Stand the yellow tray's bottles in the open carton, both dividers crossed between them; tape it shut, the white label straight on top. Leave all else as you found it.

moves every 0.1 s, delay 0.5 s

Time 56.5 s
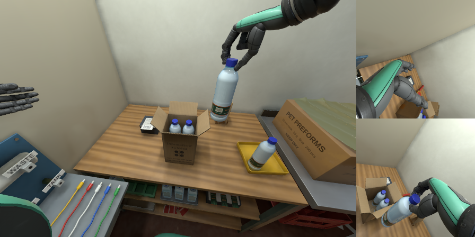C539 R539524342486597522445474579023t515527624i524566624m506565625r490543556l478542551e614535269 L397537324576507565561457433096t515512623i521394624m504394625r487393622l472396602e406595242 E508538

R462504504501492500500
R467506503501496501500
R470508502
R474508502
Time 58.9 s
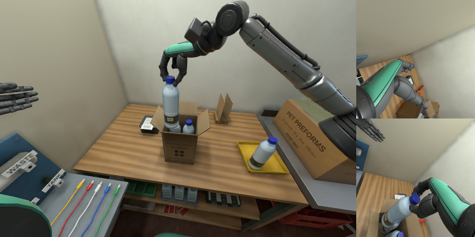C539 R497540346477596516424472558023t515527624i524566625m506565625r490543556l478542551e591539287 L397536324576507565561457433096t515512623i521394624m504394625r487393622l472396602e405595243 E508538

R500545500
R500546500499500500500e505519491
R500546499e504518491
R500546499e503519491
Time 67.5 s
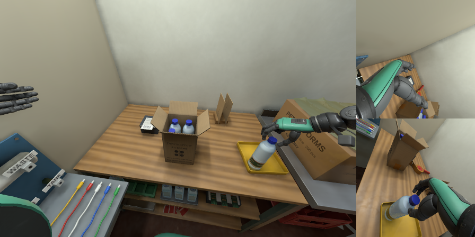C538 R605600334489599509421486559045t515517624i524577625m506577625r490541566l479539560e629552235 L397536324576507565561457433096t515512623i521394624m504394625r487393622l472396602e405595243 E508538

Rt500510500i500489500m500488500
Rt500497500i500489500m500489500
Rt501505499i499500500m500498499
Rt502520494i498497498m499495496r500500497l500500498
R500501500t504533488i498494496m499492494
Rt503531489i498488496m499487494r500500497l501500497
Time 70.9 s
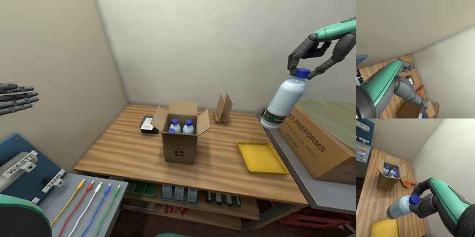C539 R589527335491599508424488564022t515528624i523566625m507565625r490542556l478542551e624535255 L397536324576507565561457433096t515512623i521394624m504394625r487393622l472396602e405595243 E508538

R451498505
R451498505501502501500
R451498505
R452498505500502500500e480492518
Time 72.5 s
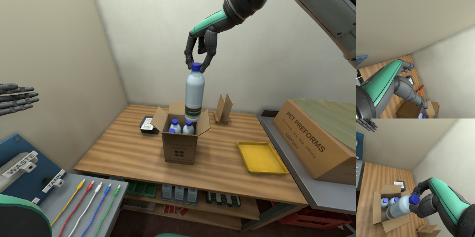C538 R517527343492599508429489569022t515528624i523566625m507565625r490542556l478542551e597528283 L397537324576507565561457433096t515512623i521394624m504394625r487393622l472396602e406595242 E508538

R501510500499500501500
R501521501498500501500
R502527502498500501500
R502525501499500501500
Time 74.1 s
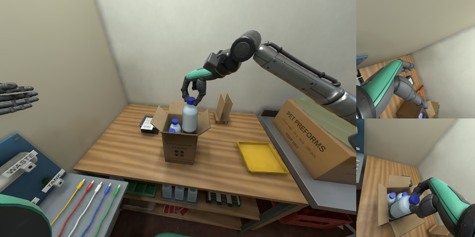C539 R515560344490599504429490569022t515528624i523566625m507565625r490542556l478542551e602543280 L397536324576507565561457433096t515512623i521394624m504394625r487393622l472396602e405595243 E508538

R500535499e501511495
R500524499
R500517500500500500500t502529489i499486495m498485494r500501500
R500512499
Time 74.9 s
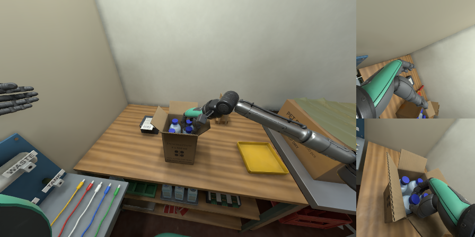C539 R515595344491600503428492569022t515528624i523566625m507565625r490542556l478542551e604559275 L397536324576507565561457433096t515512623i521394624m504394625r487393622l472396602e405595242 E508538

R500503501t502522492i498491497m500489496
Rt501508498i499497499m500496499
Rt500499500i500501500m500501500
Rt500499500
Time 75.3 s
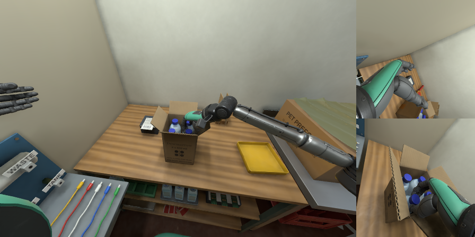C538 R515599344491600503428491569021t514528624i525565625m505565625r490543556l478542551e604560275 L397536324576507565561457433096t515512623i521394624m504394625r487393622l472396602e406595243 E508538

R500502501t500499500i500502500m500502500
Rt500498500i500502500m500502500
Rt500494500i500506500m500506500r500499501l500499501
Rt500493500i500506500r500497503
Rt500493500i499504500m501504500r500498506l501498505
Rl501499504
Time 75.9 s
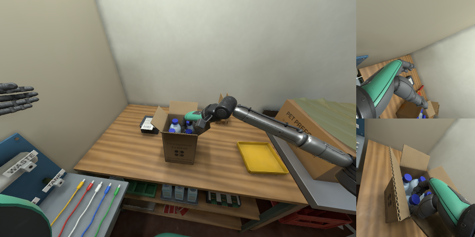C538 R515600344491600503428492569025t514526624i525567625m505566625r490543556l478542551e604560275 L397536324576507565561457433096t515512623i521394624m504394625r487393622l472396602e406595243 E508538

Rt500494500r500500503l501498504
Rt499494501r500500502l500500504
Rr500500502l500500504
R502500500
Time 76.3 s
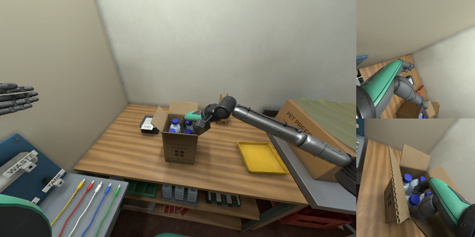C539 R515600344491600503428492569034t515523624i525573625m505572625r490541558l478541552e604560275 L397537324576507565561457433096t515512623i521394624m504394625r487393622l472396602e406595243 E508538

R501499500r500500502
R502496500r500500502
R502493499
Rt498497500
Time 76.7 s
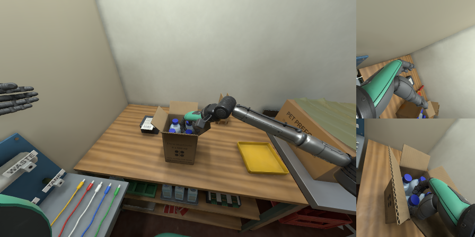C539 R515600344491600503428492569036t516521624i524573625m506572625r490540563l479539557e603560275 L397537324576507565561457433096t515512623i521394624m504394625r487393622l472396602e406595243 E508538

hold
hold
R501487500t497498499 L498500481
R501475500t497499499 L495500461
R501468500t499501499 L494500452
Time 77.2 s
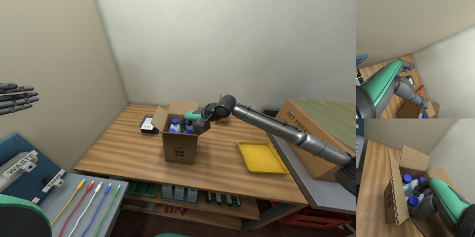C539 R515599344491600503428492569038t516519625i524573625m506572625r490540565l478539560e603560275 L397536324576507565561457433096t515512623i521394624m504394625r487393622l472396602e406595243 E508538

R500467499t501503500 L495500455e503502476
R500460499 L496500472e499499477
R503452500500502501500 L498499489
R514455500501507501500 L500500499
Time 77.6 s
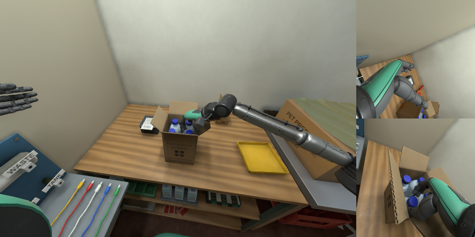C539 R515597344491600503429492569039t515518625i524573625m506572625r490540566l478539560e603559275 L396536321576507565561457433096t515512623i521394624m504394625r487393622l472396602e406596242 E508538

R526463499502512502500e516483490
R534476498503516503500e523490481
R537486497503518504500e524494477
R537494496503518503500
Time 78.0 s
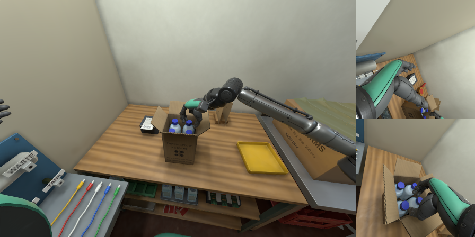C538 R515582345491600503429492569038t514520624i524573625m506572625r490540566l478539560e603554278 L394537304576507565561457434096t515512623i521394624m504394625r487393622l472396602e408597234 E508538

R536496497504518503500
R536497498504518503500
R536497498503518503500
R536497498503518503500
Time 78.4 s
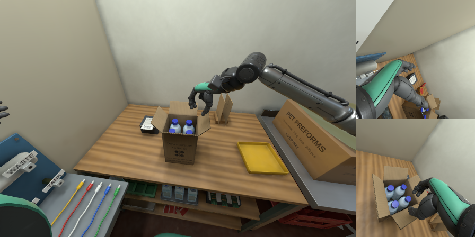C539 R524567344489599508441487580037t514521624i524573625m506573625r490540566l478539560e610547273 L394537304576507565561457433096t515512623i521394624m504394625r487393622l472396602e408597233 E508538

R536497497503518503500
R537497497503518503500
R537497498504519503500
R536498498504519503500
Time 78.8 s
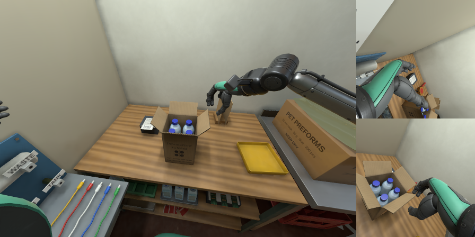C538 R538565344487598515462481590037t514521624i524573625m506573625r490540566l478539560e619547263 L394537304576507565561457433096t515512623i521394624m504394625r487393622l472396602e408597234 E508538

R535498497503518503500
R535497497503518503500
R536497498503518503500
R536497498504518503500
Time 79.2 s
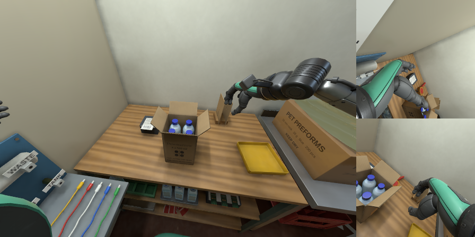C538 R553563343487596523488475596037t514521624i524573625m506573625r490540566l478539560e625546252 L394537304576507565561457433096t515512623i521394624m504394625r487393622l472396602e408597234 E508538

R534498498503517502500
R521498498502511501500
hold
hold
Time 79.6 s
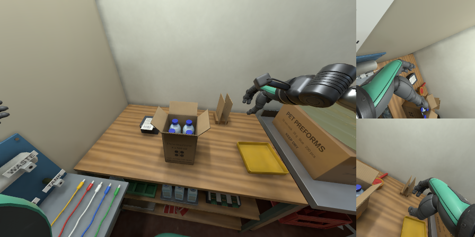C538 R571562342491594532519470594037t514521624i524573625m506573625r490540566l478539560e628545243 L394537304576507565561457433096t515512623i521394624m504394625r487393622l472396602e408597234 E508538

R499500501500500500500
R502500500500501500500
R515499499501507502500e502495494
R528498498503514503500
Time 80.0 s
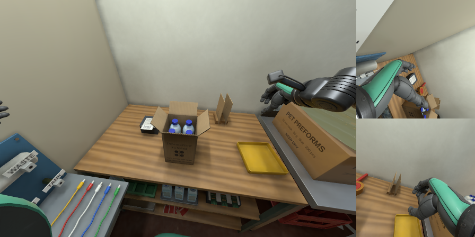C538 R584561342495592538540467585037t514521624i524573625m506573625r490540566l479539560e630544238 L394537304576507565561457433096t515512623i521394624m504394625r487393622l472396602e408597234 E508538

R535497498504518503500
R536497497504519503500
R536497498503519503500
R536498498503518503500
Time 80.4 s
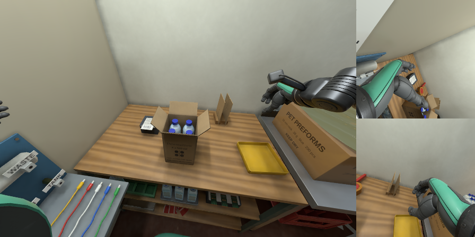C538 R584561342496592538541467585037t514521624i524573625m506573625r490540566l479539560e630544238 L394537304576507565561457433096t515512623i521394624m504394625r487393622l472396602e408597234 E508538

R535497498504518503500
R535497498504518503500
R535497498504518503500
R535497498503519503500
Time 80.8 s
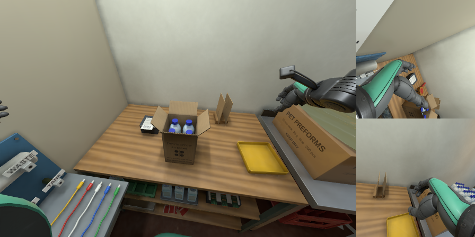C538 R597560342501590543561465571037t514521624i524573625m506573625r490540566l479539560e631542234 L394536304576507565561457433096t515512623i521394624m504394625r487393622l472396602e408597234 E508538

R535497498503519503500
R535498499504518503500
R535498499504518503500
R535497498503518503500e499498507
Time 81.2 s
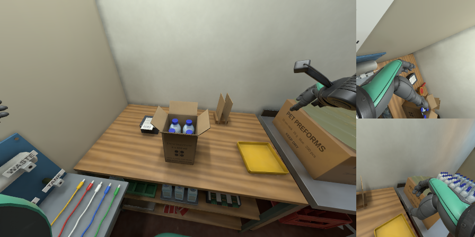C539 R611559341508588547577465553037t514521624i524573625m506573625r490540566l479539560e631542232 L394536304576507565561457433096t515512623i521394624m504394625r487393622l472396602e408597234 E508538

R535497498503519503500
R535497498504519503500
R535498499504518503500
R536497499504518503500
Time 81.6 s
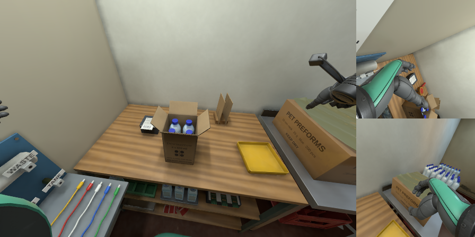C538 R628557340517586548591467526037t514521624i524573625m506573625r490540566l479539560e631542234 L394536304576507565561457433096t515512623i521394624m504394625r487393622l472396602e408597234 E508538

R535497499503518503500
R535497498503519503500
R535497498504519503500
R535497499504518503500
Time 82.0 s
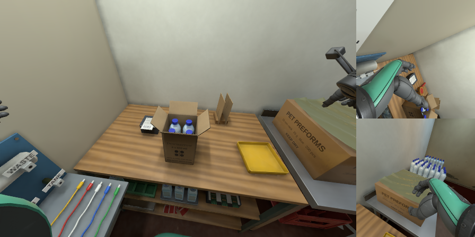C538 R644556340526585547596472499037t514521624i524573625m506573625r490540566l479539560e630542238 L394536304576507565561457433096t515512623i521394624m504394625r487393622l472396602e408597234 E508538

R535497499504518503500
R536496499504518503500
R536497499504518503500
R533498499503517503500
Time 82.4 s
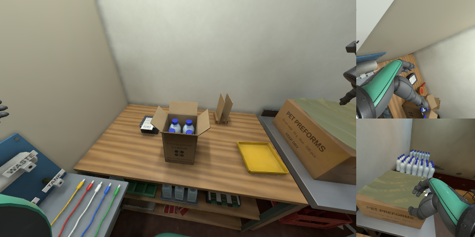C538 R659555339534584543593477472037t514521624i524573625m506573625r490540566l479539560e628543244 L394536304576507565561457433096t515512623i521394624m504394625r487393622l472396602e408597234 E508538

R520499500502511501500
hold
hold
hold
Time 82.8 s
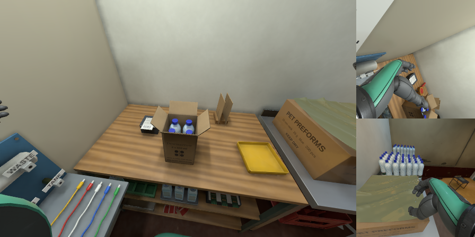C538 R675554339540584538583484447037t514521624i524573625m506573625r490540566l479539560e625543253 L394536304576507565561457433096t515512623i521394624m504394625r487393622l472396602e408597234 E508538

R500499499500500500500
hold
B500500503
B499497512
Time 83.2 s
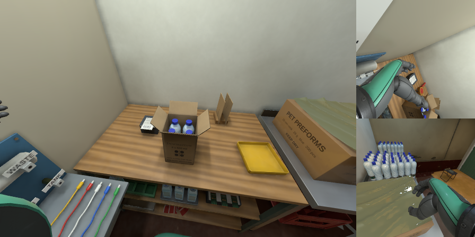C539 R684553338544584533574488433037t514521624i524573625m506573625r490540566l479539560e620541261 L394536304576507565561457433096t515512623i521394624m504394625r487393622l472396602e408597234 E508538

B498494525
B496491538
B495488549
B494485559
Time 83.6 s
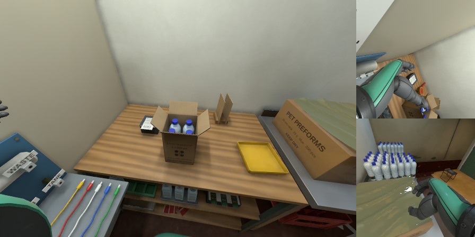C538 R684553338544583533574488433037t514521624i524573625m506573625r490540566l479539560e621541261 L394536304576507565561457433096t515512623i521394624m504394625r487393622l472396602e408597234 E508538

B494483568
B494482574
B494481577
B494481578
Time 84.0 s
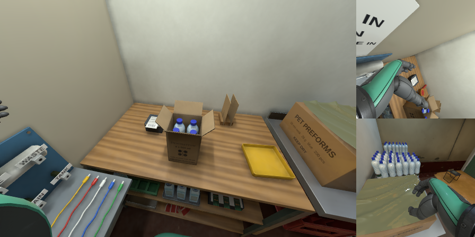C539 R684553338544583533574488434037t514521624i524573625m506573625r490540566l479539560e621541261 L394537304576507565561457433096t515512623i521394624m504394625r487393622l472396602e408597233 E508538

B494481576
B494482573
B494484567
B495486558
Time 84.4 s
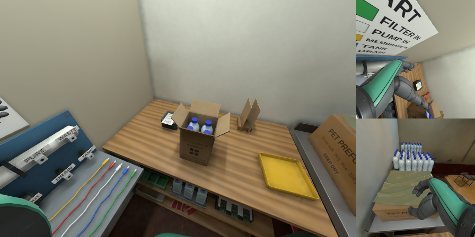C538 R684553338544583533574488434037t514521624i524573625m506573625r490540566l479539560e621541261 L394536304576507565561457433096t515512623i521394624m504394625r487393622l472396602e408597234 E508538

B496488548
L499500501 B496491537
R500500501 B497494524
B499497510
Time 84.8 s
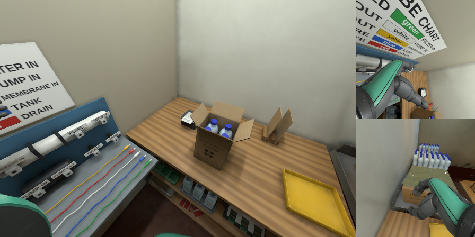C538 R684553338544583533574488433037t514521624i524573625m506573625r490540566l479539560e621541261 L394536304576507565561457433096t515512623i521394624m504394625r487393622l472396602e408597234 E508538

hold
hold
hold
hold
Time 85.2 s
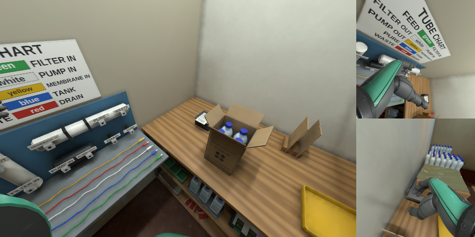C538 R684553338544583533574488433037t514521624i524573625m506573625r490540566l479539560e620541261 L394536304576507565561457433096t515512623i521394624m504394625r487393622l472396602e407597234 E508538

hold
hold
R500504500e499508502 L500503500e500503500
R500511501e497520504 L500510501e500510500
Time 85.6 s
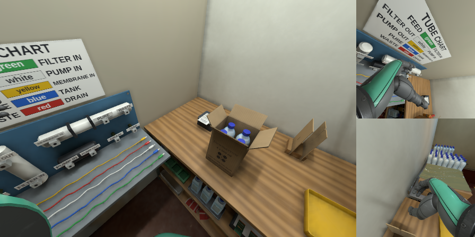C538 R684553338544583533574488433037t514521624i524573625m506573625r490540566l479539560e620541261 L394536304576507565561457433096t515512623i521394624m504394625r487393622l472396602e407597234 E508538

R500519501e497530506 L500518501e500518500
R500524501e497536506 L500524501e501523500
R500528501e497538506 L500528501e504526500
R500525500e498534505 L500525500e502524501
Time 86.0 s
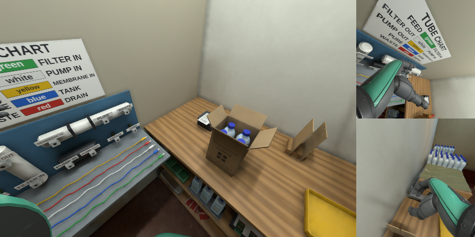C538 R684553339544583533574488433037t514521624i524573625m506573625r490540566l479539560e620541261 L394536304576507565561457433096t515512623i521394624m504394625r487393622l472396602e407597234 E508538

R500521500499500500500e499530505 L500521500e499521501
R500521500e498530505 L500520500e498521501
R500522500e498532505 L500522500499500500500e499522501
R500521500e499532504 L500521500e500521502
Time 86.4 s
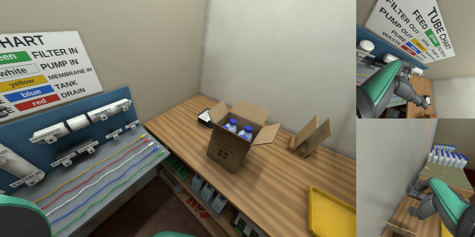C539 R684554338544584533574488434037t514521624i524573625m506573625r490540566l479539560e619546262 L394537303576507565561457433096t515512623i521394624m504394625r487393622l472396602e408597232 E508538

R500520500e499530505 L500519500e500520502
R500518500e498529505 L500518500e500520501
R500517499e497530507 L500518499e499520501
R500512499e497529509 L500514499501500500500e496518501
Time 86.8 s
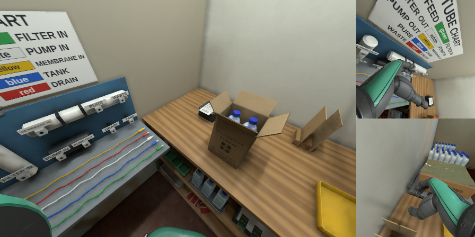C541 R683554335544584533574487434037t514521624i524573625m506573625r490540566l479539560e618549261 L393537301576507565561457433096t515512623i521394624m504394625r487393622l472396602e408597230 E508538

R500506499501500500500e495521509 L500506499e496511501
Re496510505 Le497503500
hold
R499501499
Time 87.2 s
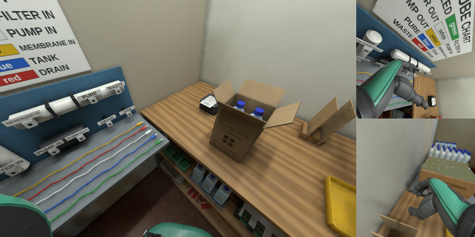C542 R683554332544584533574487434037t514521624i524573625m506573625r490540566l479539560e617554260 L393536298576507565561456434096t515512623i521394624m504394625r487393622l472396602e408597228 E508538

L500501499
hold
E488494
E462482
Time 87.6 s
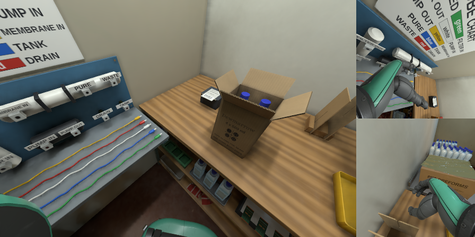C544 R683549329544583534574488434037t514521624i524573625m506573625r490540566l479539560e615554260 L393533295576507565561457433096t515512623i521394624m504394625r487393622l472396602e406593225 E508538

E429466
E402453
E393448
E404454
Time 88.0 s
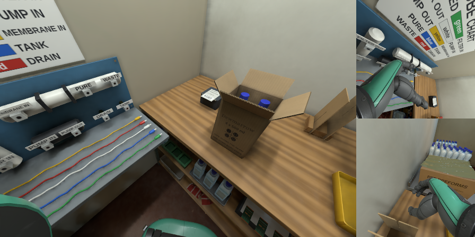C543 R682549329544583534574488434037t514521624i524573625m506573625r490540566l479539560e615555261 L393533295576507565561457433096t515512623i521394624m504394625r487393622l472396602e406594225 E508538

E435469
hold
hold
hold
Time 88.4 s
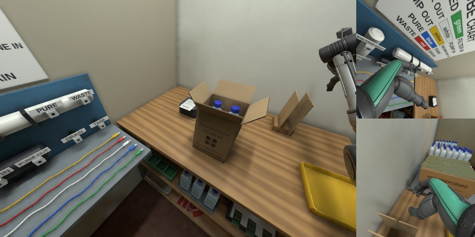C537 R654552366535583543587488452037t514521624i524573625m506573625r490540566l479539560e604557284 L380535266559507581575457449096t515512623i521394624m504394625r487393622l472396602e409596202 E495532

hold
hold
hold
R492507513t501501500m500498500
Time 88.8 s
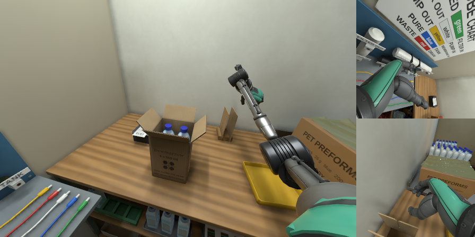C527 R600556407519583552598488483037t514521624i524573625m506573625r490540566l479539560e580561313 L374539223529507595587457476096t515512623i521394624m504394625r487393622l472396602e423600171 E476523

R484515527t501504500i500496500m500495500
R480519534m500495500
R480517532501499499500t500504500m500496500
R487510520t500504500i500497500
Rt500502499i500500501
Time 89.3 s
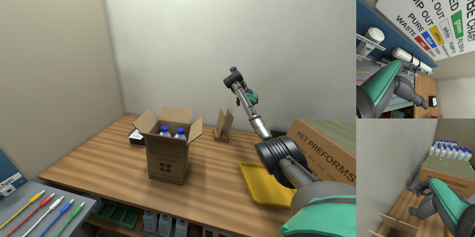C527 R598556409518583552598488485037t514521624i524573625m506573625r490540566l479539560e579561314 L374539221528507596587457478096t515512623i521394624m504394625r487393622l472396602e423600170 E475522

Rt501511497i499495499m500494498r500500499l500500498
Rt500499500i500501500m500499500r500500501l501500500
R500502500t500506499i500496499m500496499r500500499l500500499
R498511501t499495502i501501501m500502501r500500501l500500501
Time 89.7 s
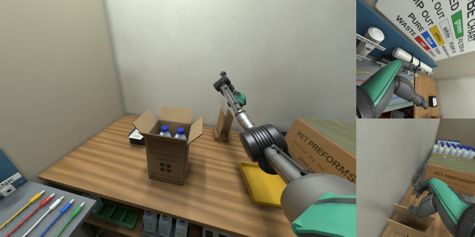C527 R590563421518583552598487485028t515525624i524569625m506567625r490540566l479539560e567554318 L374540221528507596587457478096t515512623i521394624m504394625r487393622l472396602e424600170 E475522

R498520501t500506499i500497500m500497499r500500499l500500499
R498524501t499497502i500500501m500502501r500500501l500500501
R498521500499500501500t500499500i500499500
R499517500t500497501
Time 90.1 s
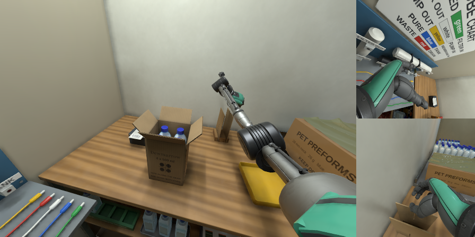C527 R590564422518583553598487485020t516530623i523567625m506564625r490540566l479539559e565553319 L374539221528507596587457478096t515512623i521394624m504394625r487393622l472396602e423600170 E475522

R499513500
R500508500
hold
hold
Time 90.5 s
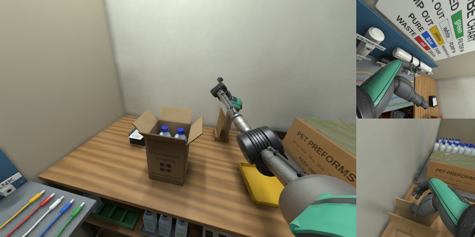C527 R589572422518583553598487485019t515530624i524566625m506564625r490540566l479539559e565556318 L374539221528507596587457478096t515512623i521394624m504394625r487393622l472396602e423600170 E475522

hold
Rt500505500i500496500m500495500
hold
Rt500505500i500495500m500494500
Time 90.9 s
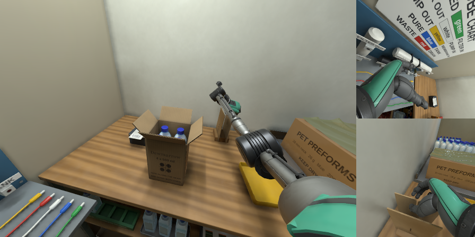C527 R589576422518584552598488486021t515529624i524565625m506565625r490540566l478539560e565558318 L374540221528507596587457478096t515512623i521394624m504394625r487393622l472396602e424600170 E475522

Rt500505500i500495500m500494500
Rt500504500i500495500m500494500
Rt500505500i500495500m500494500
Rt500505500i500495500m500494500
Rt500505500i500495500
Rt500501499i500497500m500498499
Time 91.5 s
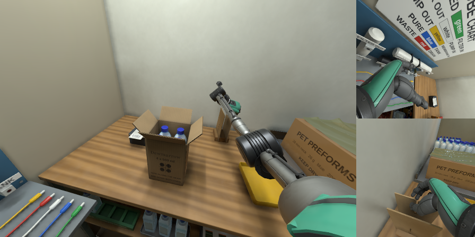C527 R589576422518584552598488486012t515533624i524561625m506560626r490540566l478539560e565558318 L374540221528507596587457478096t515512623i521394624m504394625r487393622l472396602e424600170 E475522

Rt501512495i498495498m499494496r500500499l501500499
Rt502524489i497491495m499489493r500500497l501500497
Rt504531484i497487493m499486491
Rt504529486r500500497
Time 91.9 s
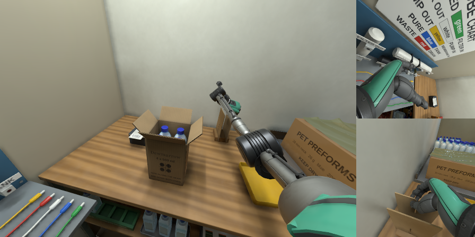C527 R589576422518584552598488486001t515538625i524555626m506553626r490540566l478539560e565558318 L374540221528507596587457478096t515512623i521394624m504394625r487393622l472396602e424600170 E475522

R500493500m499486492r500500497l500500498
R500481500l500500498
R499471500r500500497l500500498
R499467500500499500500t503529486r500500497l501501498
